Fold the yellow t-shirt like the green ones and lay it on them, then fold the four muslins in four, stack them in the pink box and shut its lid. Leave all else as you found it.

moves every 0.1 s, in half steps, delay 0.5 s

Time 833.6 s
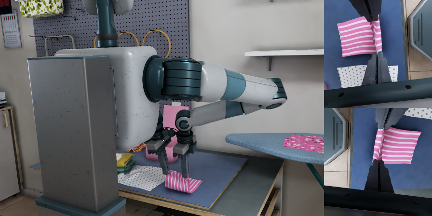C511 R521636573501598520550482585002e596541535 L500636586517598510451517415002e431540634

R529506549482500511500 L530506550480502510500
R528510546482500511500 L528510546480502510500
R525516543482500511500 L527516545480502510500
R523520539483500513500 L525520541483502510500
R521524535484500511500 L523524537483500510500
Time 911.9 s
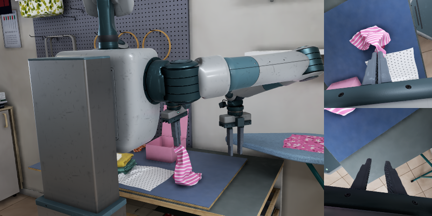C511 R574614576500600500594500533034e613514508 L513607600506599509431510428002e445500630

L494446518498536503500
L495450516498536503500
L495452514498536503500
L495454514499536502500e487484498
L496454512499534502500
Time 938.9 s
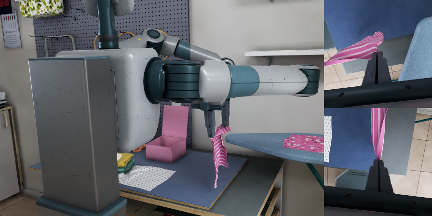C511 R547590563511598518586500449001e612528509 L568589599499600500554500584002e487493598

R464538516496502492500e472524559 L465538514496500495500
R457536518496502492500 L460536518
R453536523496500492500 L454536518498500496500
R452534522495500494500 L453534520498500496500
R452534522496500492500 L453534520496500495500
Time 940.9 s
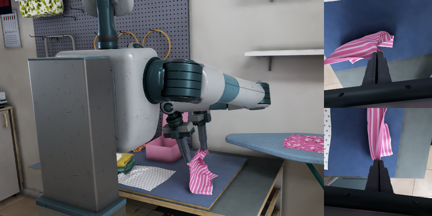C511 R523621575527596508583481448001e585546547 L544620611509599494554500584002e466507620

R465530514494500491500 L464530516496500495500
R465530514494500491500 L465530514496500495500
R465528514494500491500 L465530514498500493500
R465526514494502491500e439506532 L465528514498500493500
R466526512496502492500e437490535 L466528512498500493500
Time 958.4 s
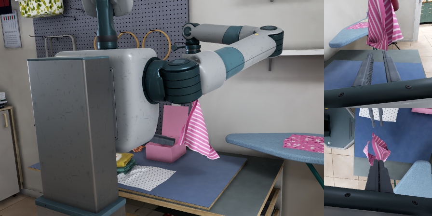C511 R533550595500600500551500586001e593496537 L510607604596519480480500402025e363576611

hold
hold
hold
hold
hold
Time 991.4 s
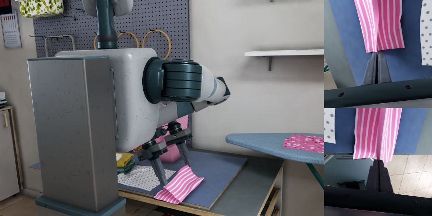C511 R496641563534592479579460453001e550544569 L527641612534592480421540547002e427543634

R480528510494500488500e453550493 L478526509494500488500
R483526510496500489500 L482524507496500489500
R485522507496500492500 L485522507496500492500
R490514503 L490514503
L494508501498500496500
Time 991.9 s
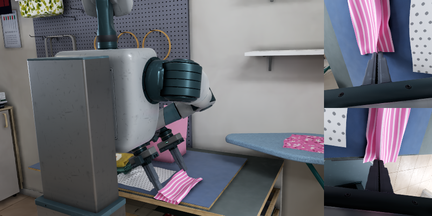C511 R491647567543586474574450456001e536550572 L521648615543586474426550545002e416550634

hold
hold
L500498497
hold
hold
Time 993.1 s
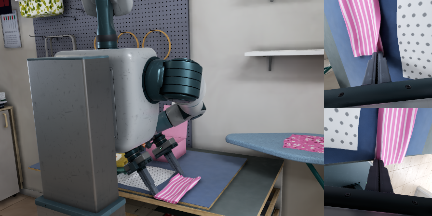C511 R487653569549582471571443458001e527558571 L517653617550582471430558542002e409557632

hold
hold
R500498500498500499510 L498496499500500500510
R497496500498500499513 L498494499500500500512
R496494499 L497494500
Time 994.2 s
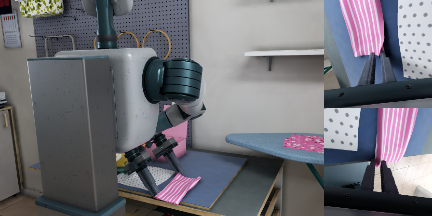C511 R487653569549582470570443458014e527558571 L517652617550582471430558542014e409557632

hold
R486496505 L486496505
R472492514503500500500 L472492514
R464480518 L466482520
R467468518 L467470518
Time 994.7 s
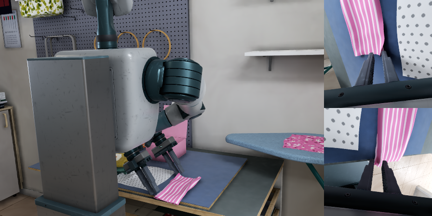C511 R486652569549582470570443458020e526558571 L516651617550582471430558542020e408557632

R475454514502498501500 L475454514e473468510
R486444509502496504500 L483444510500496503500
R494446505502488507500 L488444503501490506500
R500454500502480511500 L491450498502482511500
R507462498502474514500 L490456493501476516500
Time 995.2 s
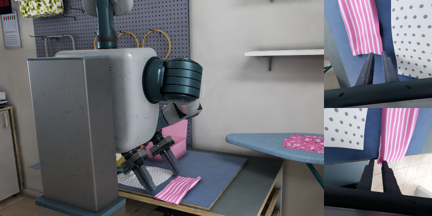C511 R482650571549582471570443458020e523557571 L513650619550582471430558542020e405556632

R512466494503470517500 L489460487500472517500
R519468491504468518500 L487464481500470520500
R523470489504466518500e554460500 L483466475500470520500
R528474486504466518500 L481468471500468520500
R532474484503464520500 L478472469500468520500
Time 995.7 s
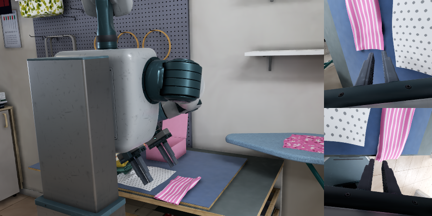C511 R480641573548584475575446462020e523552573 L510641621549583474426555538020e400548634

R536476482503464520500 L476476465499466522500
R540478480503464520500 L474480464501466523500
R541482478503462520500 L474486461500464520500
R541486478505462521500 L474492461501462518500e519494501
R538490478503462522500 L477494461501460513500e513504499
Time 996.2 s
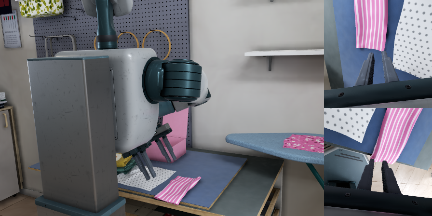C511 R484636572541590487588457479020e533545574 L507635618542589483414545522020e402539636

R537492477505462521500 L478496459500458507500e506508499
R537494477504460515500 L480498456500458503500e500520497
R538496476506458509500 L480498453500458500500e499530494
R539498474506458505500 L480498450500458500500
R540500472509458502500 L480498450500456500500
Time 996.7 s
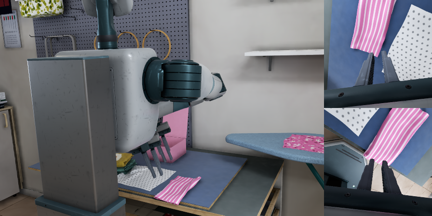C511 R491632569530595498595470501020e548539571 L502632611533594492406533501020e404536637

R543502472510458500500 L481498449502456501500
R544502470510458500500 L482498447502458501500
R541502471510458500500 L480498446500458500500
R537502470510458500500e542484476 L480498446501460498500
R531504471510460500500e538486478 L480498443501460498500
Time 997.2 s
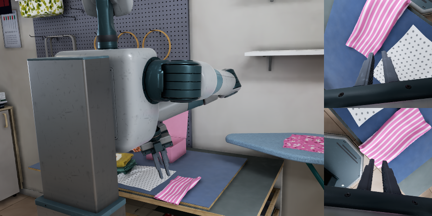C511 R498632565521597509594477526020e561535566 L498631603532595501409531474020e404539637

R526506475510460500500e535490479 L482498444501462498504
R520506480507462500500e537510470 L482504444502462497500
R513508482507464500504e542528464 L484510444504464495505
R507510488508466496500e542546464 L485518442505466494500
R503514490509468494504e530556465 L489526440506468492503
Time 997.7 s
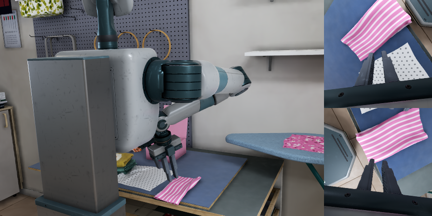C511 R506632559517596521583475550020e570533561 L494631593530595510419531450020e406548635

R499520494512470491500e517572467 L491532441504470491500
R498528496511474488505e513578469 L491538441504472491503
R496536495511476488500e508586466 L492540444504474491500
R496540495511478488503e505584466 L492540447505474494500
R496542495510480490500e502576467 L492536450505478494500
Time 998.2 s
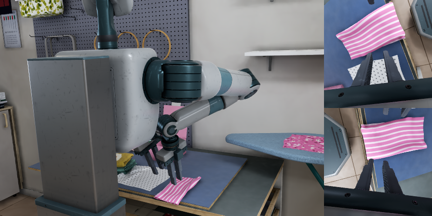C511 R510634556511595529568471567028e577535556 L491633582529594519435534433031e413560631

R498538496510482490500e499564472 L493532455504480495500
R498526496e500542480 L495522469504486495500
L496512482502492497503
hold
hold
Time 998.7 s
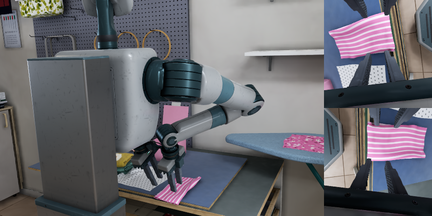C511 R509640556511592538553462576036e579550550 L489641572530591527450540423034e419576622

L500500497
hold
hold
hold
hold
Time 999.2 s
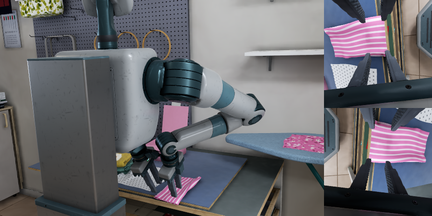C511 R509645555512590542547458578036e579559546 L488644567530590531457542420037e422585616

hold
L497498500
L497500500
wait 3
R498508499e503508492 L500508500
R497518500e506522482 L500516500
R497530500e508542466 L498528499
R496538502e509556454 L500536497
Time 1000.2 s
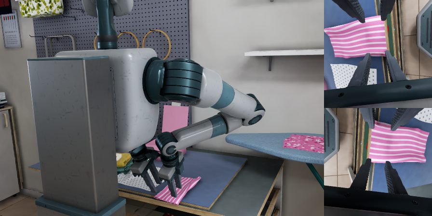C511 R509645555512590542547458577036e579559546 L488645567530590531457542420037e421585616

R497542500500500497500e511564448 L500540497
R497542500 L501540498
R497538500 L501538498
R497532500 L498532499498500499500
R497522500 L498522499
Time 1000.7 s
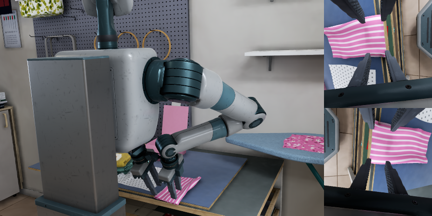C511 R509647556512590542547458578036e579562544 L488648567530590531457542420037e421586615

hold
hold
hold
hold
hold
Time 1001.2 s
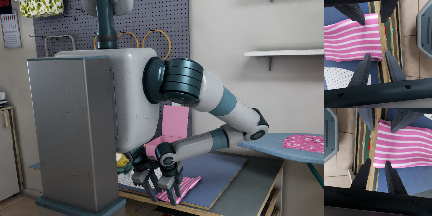C511 R508655556513590541547457578036e580571537 L488655567530590531457542420037e419588614

R500500500 L500500500
hold
L500502500
L501502498
L501502498
L501502498
L500502500
R498500499 L500502500
L500502500
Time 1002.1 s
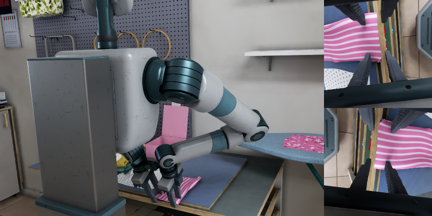C511 R508656556513590541547457578036e580572537 L488656567530590531457542420037e417589614

L500502500
hold
L500500500
hold
hold
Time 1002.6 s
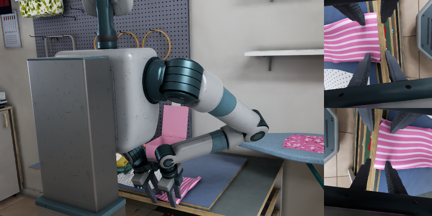C511 R508656556513590541547457578036e580572537 L489657567530590531457542420037e417589613

R501500498
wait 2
L500502500
hold
R500500500
hold
L498500499
R500498500500500500496 L500500500499500502494
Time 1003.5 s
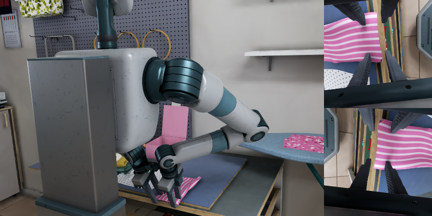C511 R508657556513590541547457578036e580573537 L489657568531590531457542420037e417589613

R499498502 L502500501
R500496503500500500495 L500500500499500502495
R502496504 L502500501
R502496504500500500495 L500500500499500502495
R502498504 L502500501
R502498504500500500495 L502500501497500500494
R502496504 L502500501
R502498504500500500494 L500500503498500499495
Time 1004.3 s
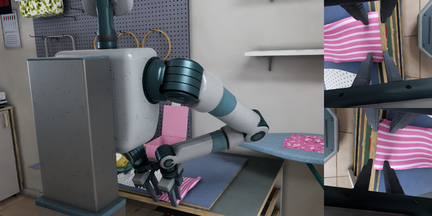C511 R508657557513590541547457578028e580572537 L489657568530590531457542420027e418588614

R502498504 L500500503
R504500505500500500492 L502500504500500500493
R504496508499500502492 L504498508499500502493
R504500505497500500494 L502500507
R502500504497500500494
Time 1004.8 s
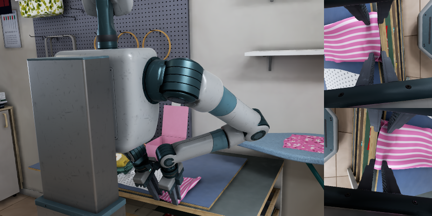C511 R509656558513590541547457578018e580571537 L490656569530590531457542420018e418588614

R500500503499500502494 L499500504
hold
R500500500 L499502502
hold
R500500500
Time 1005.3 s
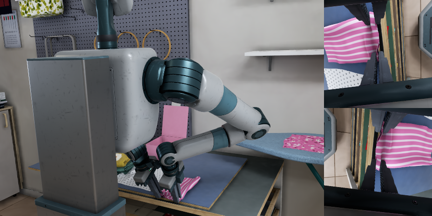C511 R510655559514590542547457577011e581570537 L490655570530590531457542420006e418587615

hold
hold
hold
hold
R502488501 L499490502
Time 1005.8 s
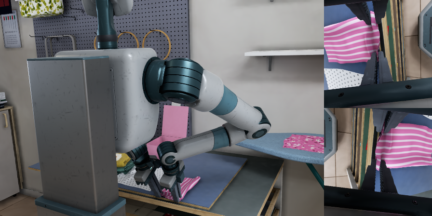C511 R510655559513590541547458577011e582570537 L491655570530590531457542420005e418587615

R502478504 L500480503
R502466507 L501468506
R504460508 L502460507501500498495
R506456509498498499500 L504454508
R507452510 L506452509500500500500
R509450514497500500500e518452513 L508450513499500502500
R511448518e519446514 L511448518
R513446522496500502500 L513446519498500503500
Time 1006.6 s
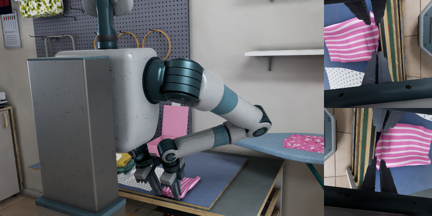C511 R510652560513590541547458577010e582568537 L491652571530590531457541420003e418586616

R515446523496500502500 L515446523496500502500
R515444526496500502500 L517442527496500502500e510450530
R517442527496500502500 L517442530496500502500
R519440531496500502500 L519440531496500502500
R519440531495500504500 L521440533495500504500
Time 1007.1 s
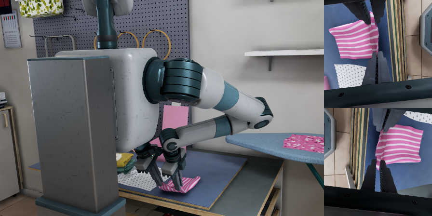C511 R512644562513591541547458578010e585561540 L492644573530590530457541420002e419581619

R521438533495500504500 L521438533495500504500
R521438535495498504500 L522438534495500504500
R523438537495498504500e527422490 L523438537495500504500
R523438539494500505500e522418491 L524438538495502504500
R523438539494500505500e522424487 L523436539492502504500
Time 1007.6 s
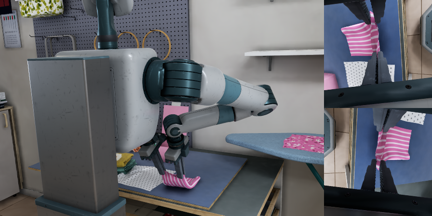C511 R516632569511592538547462579010e589549541 L496632580528592528456538419002e421573624

R523436539492500504500 L523436539492500504500
R523438539492500504500 L525436541492500504500
R524436542492500504500 L525436541495500504500
R525438541494500505500 L525436541495500504500
R525436541495500504500 L525438541492500504500
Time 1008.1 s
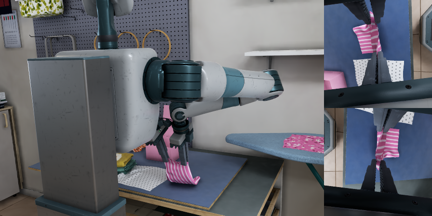C511 R520620576509594534548466581010e594535540 L500621587526594524455534417002e423562629

R525438541495500504500 L526438542492500504500
R524438542495498504500 L526438542492500504500
R525440543494498505500 L526438542
R525440543494498505500 L525438543495500504500
R525440541492500504500e500454493 L525440541495502504500
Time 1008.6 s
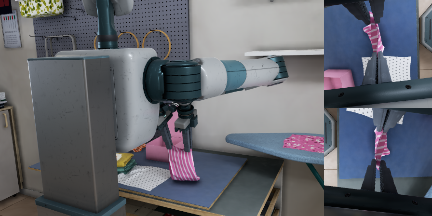C511 R525609584506596529549472583010e597522537 L505609595523595520454529416002e423551633

R524440538 L523440539495502504500
R521440535495500504500 L521442535493500502500
R519442531495500504500 L519442531493500502500
R517442527495500504500 L517444527495500504500e509458504
R514442525 L515442523495500504500
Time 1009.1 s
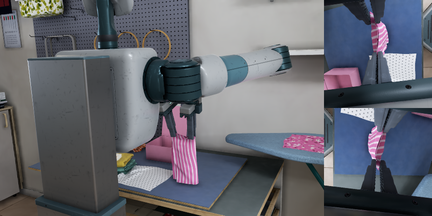C511 R530597592503597525549477584010e599512534 L510597604521597515453523415002e423542635

R512444521496500502500 L512442521
R510444517 L510442517496500502500
R508446516496500502500 L508446516
R508446513 L508446513
R507450510 L507448510499500502500
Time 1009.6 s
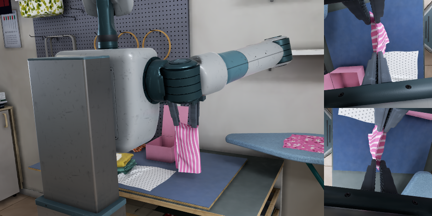C511 R534587599501598521549481585010e599505533 L514588610519598511452519414002e425534636

R506452509497500500500 L506452509498500503500
R504454508e493474500 L504454508
R502458504497500500500 L504460505
R500470503 L500470503
L500482500
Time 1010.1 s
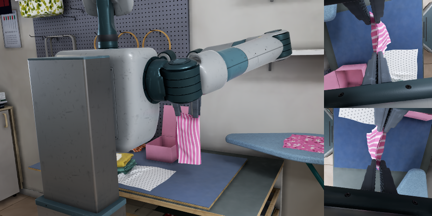C511 R536576603499598519550484585010e598500532 L516576614517598508452516414002e426527637

hold
hold
hold
L498498499498500499500
hold
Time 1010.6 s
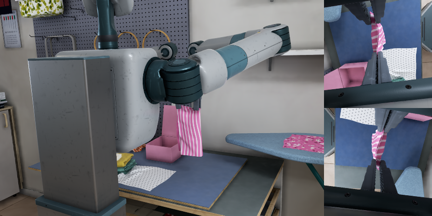C511 R537568604499598517550486586010e597495532 L517569616516598507452514414002e428522636

hold
hold
hold
hold
R500498497
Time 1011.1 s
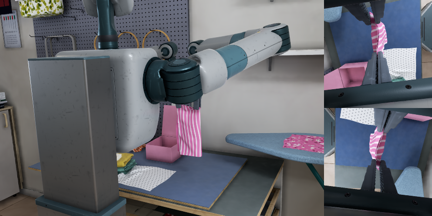C511 R537568604499599517550486586010e597494532 L517568616516598507452514414002e428521636

hold
hold
hold
hold
hold
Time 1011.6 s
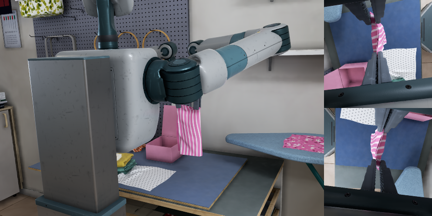C511 R537568604499599517550486586010e597494532 L517568616517598507452514414002e428521637

hold
hold
hold
hold
B500503500
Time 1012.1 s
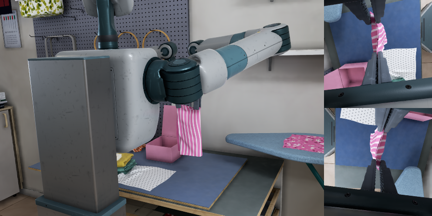C511 R537568604499599517550486586010e597494532 L517568616517598507452514414002e428521637

B500512500
B501524500
B501537500
B501549500
B501557500
B501562500
B501565500
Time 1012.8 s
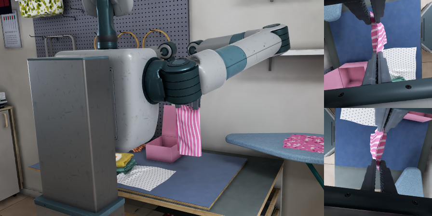C511 R536568605498598518550486586010e595494533 L516568617516598507452514414002e426521637

B501565500
B501561500
B501555500
B501547500
B501537500
